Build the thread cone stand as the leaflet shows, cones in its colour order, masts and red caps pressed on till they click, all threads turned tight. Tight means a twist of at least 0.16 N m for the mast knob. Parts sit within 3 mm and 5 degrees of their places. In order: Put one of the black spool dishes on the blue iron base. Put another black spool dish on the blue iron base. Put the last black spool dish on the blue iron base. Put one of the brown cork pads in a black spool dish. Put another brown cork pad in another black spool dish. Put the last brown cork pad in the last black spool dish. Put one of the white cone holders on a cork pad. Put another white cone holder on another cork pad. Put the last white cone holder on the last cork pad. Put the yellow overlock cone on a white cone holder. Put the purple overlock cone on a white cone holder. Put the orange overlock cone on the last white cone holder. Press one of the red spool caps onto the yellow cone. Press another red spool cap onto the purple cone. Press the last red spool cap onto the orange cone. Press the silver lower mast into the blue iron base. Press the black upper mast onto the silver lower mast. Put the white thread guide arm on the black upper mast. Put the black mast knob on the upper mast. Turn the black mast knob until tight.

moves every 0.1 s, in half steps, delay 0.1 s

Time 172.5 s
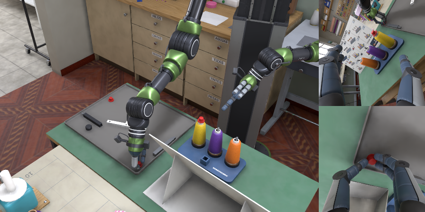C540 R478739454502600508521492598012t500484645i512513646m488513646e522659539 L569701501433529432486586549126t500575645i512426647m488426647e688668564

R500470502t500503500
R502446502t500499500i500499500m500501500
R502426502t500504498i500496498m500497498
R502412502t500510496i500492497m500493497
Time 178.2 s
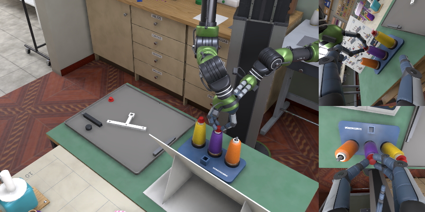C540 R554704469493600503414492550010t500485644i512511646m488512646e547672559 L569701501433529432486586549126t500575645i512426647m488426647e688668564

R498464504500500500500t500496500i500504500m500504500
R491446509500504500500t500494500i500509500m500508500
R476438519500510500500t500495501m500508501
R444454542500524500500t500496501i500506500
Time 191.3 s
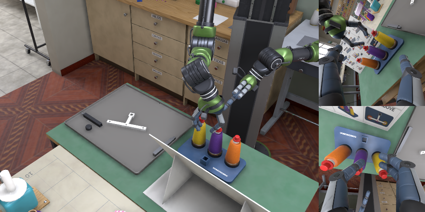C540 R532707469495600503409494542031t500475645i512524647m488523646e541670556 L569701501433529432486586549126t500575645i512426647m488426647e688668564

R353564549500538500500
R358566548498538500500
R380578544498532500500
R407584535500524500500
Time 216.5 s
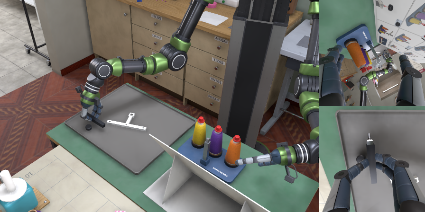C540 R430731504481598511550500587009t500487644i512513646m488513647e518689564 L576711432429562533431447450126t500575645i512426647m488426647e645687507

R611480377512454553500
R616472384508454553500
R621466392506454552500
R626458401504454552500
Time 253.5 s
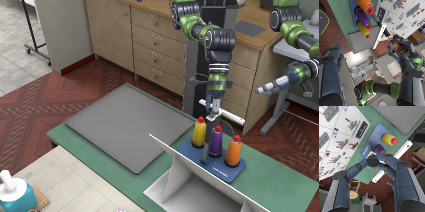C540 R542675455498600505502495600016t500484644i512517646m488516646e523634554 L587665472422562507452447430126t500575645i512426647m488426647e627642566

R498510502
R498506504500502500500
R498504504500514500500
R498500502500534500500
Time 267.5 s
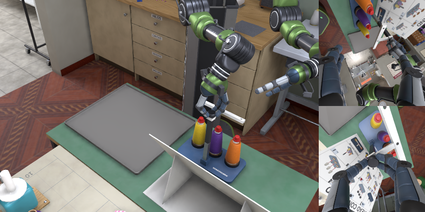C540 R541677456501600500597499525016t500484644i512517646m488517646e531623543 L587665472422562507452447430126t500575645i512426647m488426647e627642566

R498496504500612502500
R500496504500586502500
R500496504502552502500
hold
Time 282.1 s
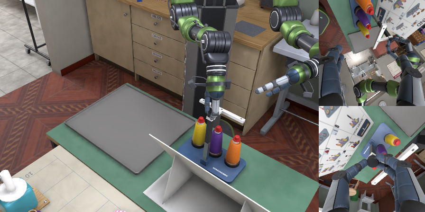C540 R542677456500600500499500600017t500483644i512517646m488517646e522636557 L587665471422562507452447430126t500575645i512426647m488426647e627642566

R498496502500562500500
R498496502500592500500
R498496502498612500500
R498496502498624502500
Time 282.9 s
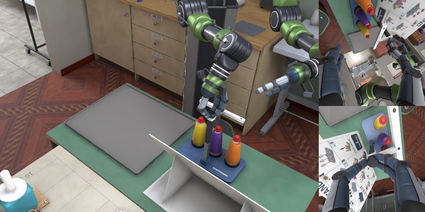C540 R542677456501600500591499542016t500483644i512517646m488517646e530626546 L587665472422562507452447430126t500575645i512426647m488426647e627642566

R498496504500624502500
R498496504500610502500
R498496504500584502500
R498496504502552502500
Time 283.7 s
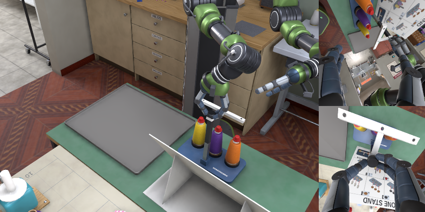C540 R542677456499600500595500469017t500483644i512517646m488517646e533610533 L587665472422562507452447430126t500575645i512426647m488426647e627642566

R498496502500498500500t500515493i500487495m500487495
R498496502500488500500t500501500i500499500m500499500
R500496502500450498500t500499500i500501500m500501500
R500498502500406498500t500498500i500503500m500503500
R500498502500372500500
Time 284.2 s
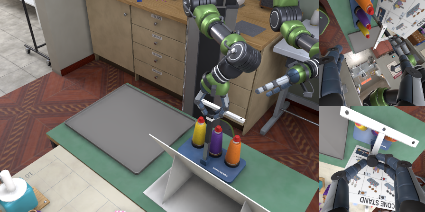C540 R542677456501600500600499499022t500479644i512519646m488518646e532616537 L587665471422562507452447430126t500575645i512426647m488426647e627642566

R498498502500360502500
R498498502500356502500
R498498502498356500500m500501500
R498498502498356500500
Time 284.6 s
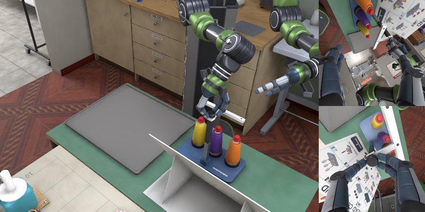C540 R542677456500600501576499565024t500479644i512520646m488520646e529629549 L587665472422562507452447430126t500575645i512426647m488426647e627642566

R498498502498360500500
R498498502498372500500
R498498500496392500500
R498498500496430498500
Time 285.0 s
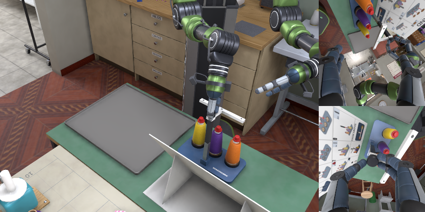C540 R542677456499600501512499599024t500479644i512520646m488520646e523635556 L587665472422562507452447430126t500575645i512426647m488426647e627642566

R498498500498464498500
Rt500501500
hold
hold
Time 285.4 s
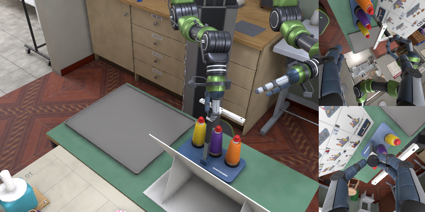C540 R542677455500600500496500600023t500480644i512521646m488520646e522636557 L587665472422562507452447430126t500575645i512426647m488426647e627642566

hold
Rt500502501i500501500m500496500
hold
Rt500502501m500499500
Rt500502499i500497499m500497499
Rt500512495i500489497m500489496
Rt500522489i500481493m500481492
Rt500519492i500485495m500483494
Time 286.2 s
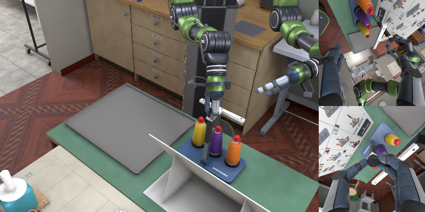C540 R542677455500600500497500600017t500484644i512519645m488518646e522636557 L587665472422562507452447430126t500575645i512426647m488426647e627642566

Rt500518492i500485495m500483494
R498496504498512500500
R498496504498534500500
R498498504500564500500
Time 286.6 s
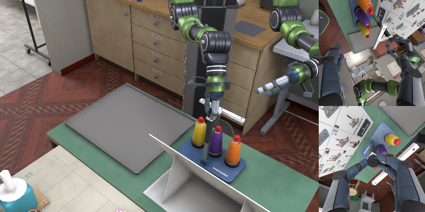C540 R542677456500600500507500600017t500484644i512518645m488518646e522636557 L587665472422562507452447430126t500575645i512426647m488426647e627642566

R498498502500594500500
R498498502500616500500
R496496504500626502500t500520491i500485495m500483494
R496496504500630502500t500522489i500483493m500480492
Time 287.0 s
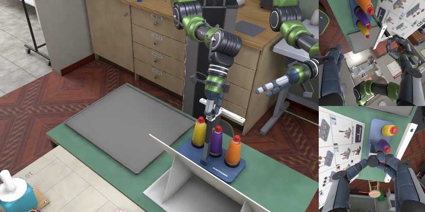C540 R542677456501600501564499577017t500484644i512518645m488517646e526632553 L587665472422562507452447430126t500575645i512426647m488426647e627642566

R496496504500630502500t500525487i500480492m500478491
R498496504498630502500t500526486i500479492m500477490
R498496504498630502500
R498496504500622502500
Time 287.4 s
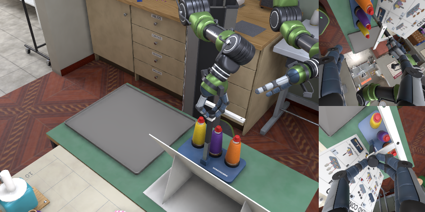C540 R542677456501600499599499514017t500484644i512518645m488517646e531623543 L587665472422562507452447430126t500575645i512426647m488426647e627642566

R498496504500610502500
R498496504502582502500
R498496504502548502500
hold
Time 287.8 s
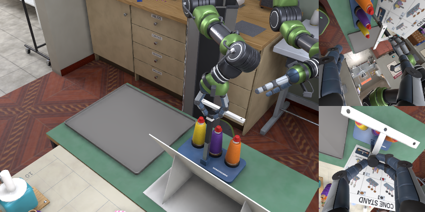C540 R541677456500600500595500470017t500484644i512518645m488517646e533611534 L587665472422562507452447430126t500575645i512426647m488426647e627642566

R498496504500506500500
hold
hold
hold
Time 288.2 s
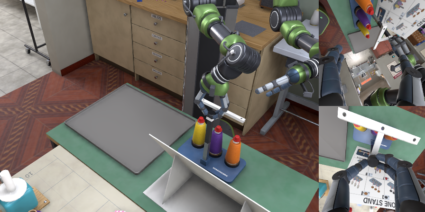C540 R542677456500600500595500469017t500483644i512518645m488517646e533611534 L587665472422562507452447430126t500575645i512426647m488426647e627642566

Rt500524488i500482493m500479491
Rt500519492i500486495m500484494
R500494504t500518492i500487495
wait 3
R498496504500498500500t500510496i500493498m500492497
R498496504500488500500t500501500i500499500m500499500
R500496502500450500500t500499500i500501500m500501500
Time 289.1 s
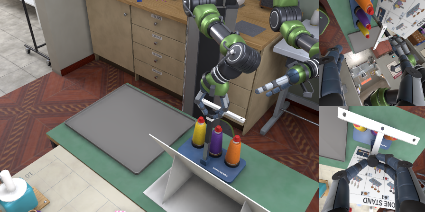C540 R542677456500600500596500472020t500482645i512519646m488518646e533611534 L587665472422562507452447430126t500575645i512426647m488426647e627642566

R500496502500408500500t500498500i500503500m500503500
R500498502500374500500
R498498502498360502500
R498498502498356502500i500499500
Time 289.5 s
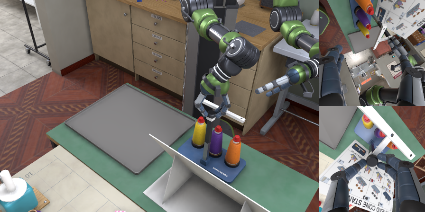C540 R542677456501600500592499539024t500479645i512521646m488520646e531623543 L587665472422562507452447430126t500575645i512426647m488426647e627642566

R498498502498356502500t500501499i500499500
R498498502498356500500
R498498502498360500500
R498498502498374500500
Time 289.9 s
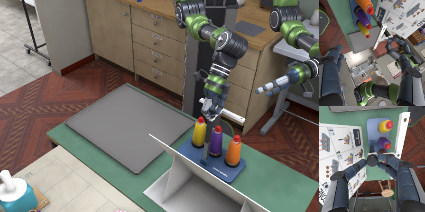C540 R542677456500600501536499593024t500480644i512520646m488520646e526633554 L587665472422562507452447430126t500575645i512426647m488426647e627642566

R498498502498394500500
R498498502498430500500
R498498502498462498500
hold
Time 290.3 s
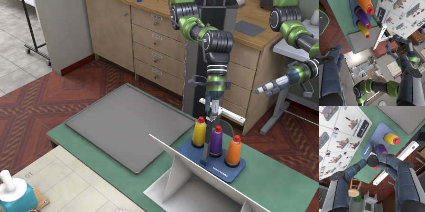C540 R542677456499600500498500600024t500480644i512520646m488520646e522636557 L587665472422562507452447430126t500575645i512426647m488426647e627642566

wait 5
R498500502
hold
hold
hold
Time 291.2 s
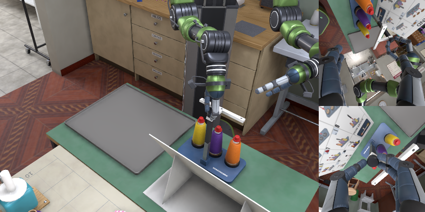C540 R542677456500600500496500600023t500480645i512520646m488520647e522636557 L587665472422562507452447430126t500575645i512426647m488426647e627642566

Rt500500502i500497501m500497501
Rt500501502m500496501
Rt500502501i500496500
Rt500504500i500500499m500499500
R500500502t500506498i500495498m500494498
Rt500517493i500486495m500485494
Rt500526486i500477491m500477490
Rt500528485i500476490m500475489
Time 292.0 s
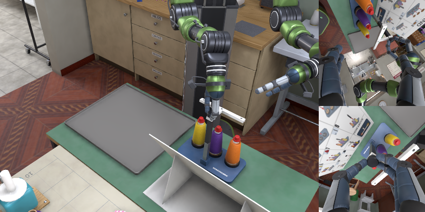C540 R542677456500600500496500600017t500483644i512517646m488517646e522636557 L587665471422562507452447430126t500575645i512426647m488426647e627642566

R498498502500504500500
R498496502500524500500
R498496502500548500500
R498498502500582500500
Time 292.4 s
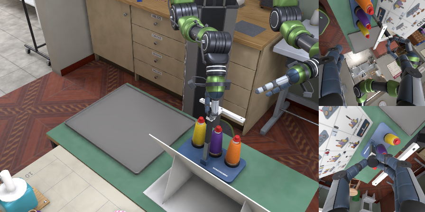C540 R542677456500600501512499599016t500483644i512517646m488517646e523636556 L587665472422562507452447430126t500575645i512426647m488426647e627642566

R498498502498606500500
R498498502498622502500
R498498502498628502500
R498498502498630502500
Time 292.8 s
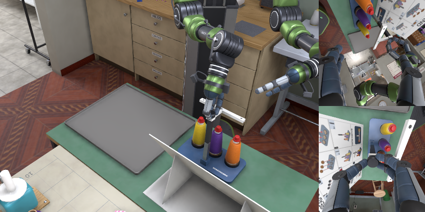C540 R542677456501600500571499570016t500483644i512517646m488517646e527631552 L587665472422562507452447430126t500575645i512426647m488426647e627642566

R498498502500630502500
R498496504500630502500
R498496504500628502500
R498496504500616502500
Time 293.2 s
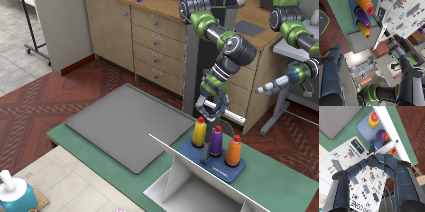C540 R542677456501600499600499505016t500483644i512517646m488516646e532621541 L587665472422562507452447430126t500575645i512426647m488426647e627642566

R498496504500598502500
R498496504502564502500
R498496504502534500500
hold
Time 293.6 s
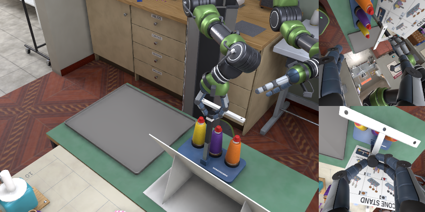C540 R542677456500600500595500470016t500483644i512516646m488516646e533611534 L587665472422562507452447430126t500575645i512426647m488426647e627642566

R498496502500504500500
hold
hold
hold
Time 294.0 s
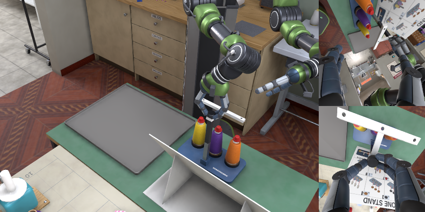C540 R542677456499600500595500469016t500483644i512516646m488516646e533611533 L587665472422562507452447430126t500575645i512426647m488426647e627642566

R498496502500496500500t500514494i500488496m500487495
R500498502500488500500t500501500i500499500m500499500
R500498502500450498500t500499500i500501500m500501500
R500498500502408498500t500498500i500503500m500503500
R498498502502372500500t500498500i500503500m500504500
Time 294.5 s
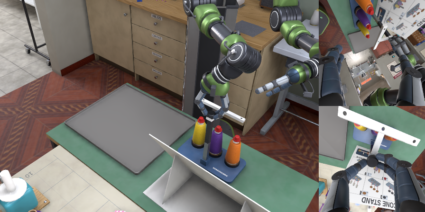C540 R542677456501600500599499490021t500480645i512519646m488518646e533615537 L587665472422562507452447430126t500575645i512426647m488426647e627642566

R498498502500360502500t500499499m500503500
R498498504498356502500
R498498502498356500500
R498498502498356500500m500501500
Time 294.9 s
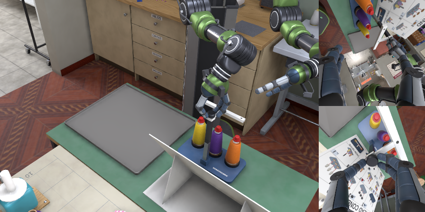C540 R542677456500600501577499564025t500479644i512521646m488520646e529629549 L587665472422562507452447430126t500575645i512426647m488426647e627642566

R498498502498358500500
R498498500498372500500m500501500
R498498500496392498500t500500501i500501500m500501500
R498498500498430498500t500499501m500501500
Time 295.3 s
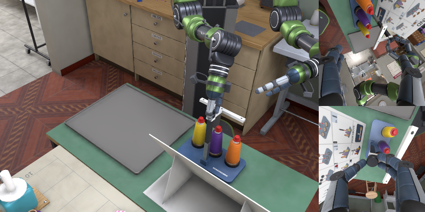C540 R542677456499600501512499599026t500479644i512521646m488521646e523635556 L587665472422562507452447430126t500575645i512426647m488426647e627642566

R498498502498464498500i500501500
hold
Rt500499500
hold
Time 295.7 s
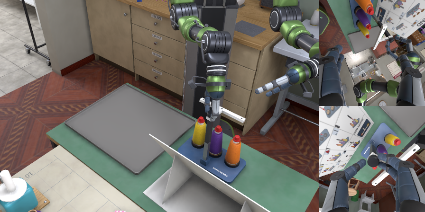C540 R542677455500600500497500600027t500478645i512522646m488522647e522636557 L587665472422562507452447430126t500575645i512426647m488426647e627642566

Ri500501500
Rt500504500i500495500m500495500
hold
Rm500495500
Rt500504501i500501500m500499500
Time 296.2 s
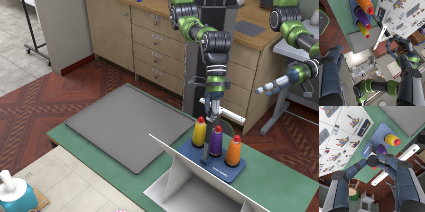C540 R542677456500600500497500600021t500481646i512520647m488519647e522636557 L587665472422562507452447430126t500575645i512426647m488426647e627642566

Rt500505499i500495499m500495499
Rt500516493i500486495m500486495
Rt500524487i500477491m500478491
Rt500519491i500483493m500483493
R498498502500512500500t500519491i500482493m500482493
R498496502500534500500
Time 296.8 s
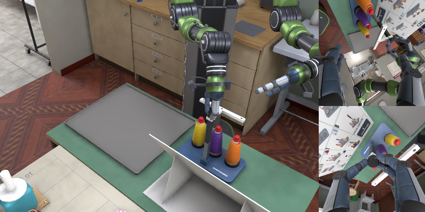C540 R542677456500600500497500600017t500483644i512518646m488517646e522636557 L587665471422562507452447430126t500575645i512426647m488426647e627642566

R498498502500564500500
R498498502500594500500
R498498502498616500500
R498496502498626502500t500521491i500481493m500481493
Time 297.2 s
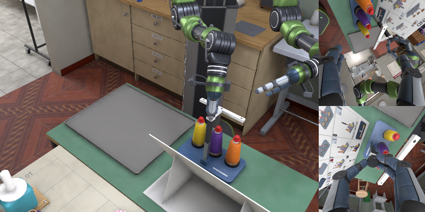C540 R542677456501600501533499594017t500483644i512517646m488517646e525634554 L587665472422562507452447430126t500575645i512426647m488426647e627642566

R498498504498630502500t500523488i500479491m500479491
R498498504498630502500t500526486i500477490m500476490
R498498504500630502500t500527485i500476489m500476489
R498496504500630502500
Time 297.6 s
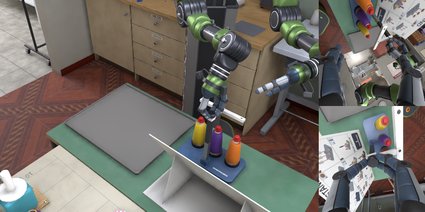C540 R542677456501600500588499548016t500484644i512517646m488517646e530626546 L587665472422562507452447430126t500575645i512426647m488426647e627642566

R498496504500622502500
R498496504500610502500
R498496504500582502500
R498496504502548500500
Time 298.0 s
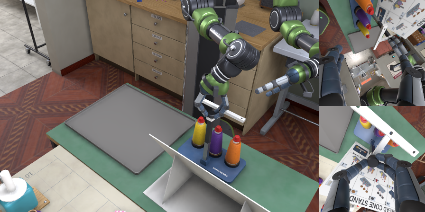C540 R542677456500600499599500483016t500483644i512517646m488516646e533613535 L587665472422562507452447430126t500575645i512426647m488426647e627642566

R498496504502522500500
hold
hold
hold
